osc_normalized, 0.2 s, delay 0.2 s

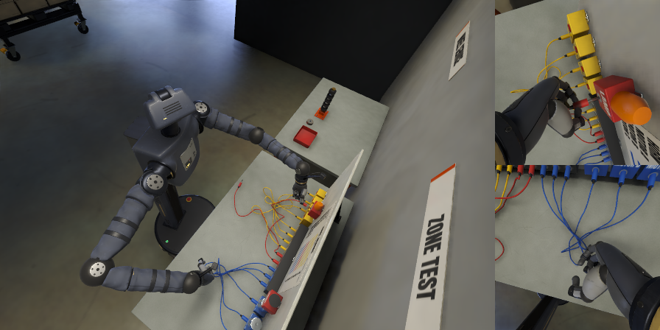R 356 -373 142, -38 67 -64, 68 -27 -68, 13, tips 17 27 106, 17 67 108, 6 43 74, -10 40 66, -21 39 60. L 726 49 212, 21 -79 -57, -14 -60 79, 3, tips 17 -34 106, 18 -59 108, 7 -45 63, -10 -43 56, -22 -42 51. Base. Camera 490 -572 1311, -9 57 -82, 95 30 11

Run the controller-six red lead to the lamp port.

[0.000, 0.000, 0.000, 0.000, 0.000, 0.000, 0.72, 0.000, 0.000, 0.000, 0.000, 0.000, 0.000, 0.000, 0.000, 0.000, 0.000, 0.000, 0.000, 0.000, 0.000, 0.000, 0.032, -0.010, -0.002, 0.000, 0.000, 0.000, 1.00, 0.003, -0.038, -0.018, 0.013, 0.034, -0.034, 0.000, 0.000, 0.000, 0.000, 0.000, 0.000, 0.000, 0.000, 0.000, 0.000, 0.000, 0.000]
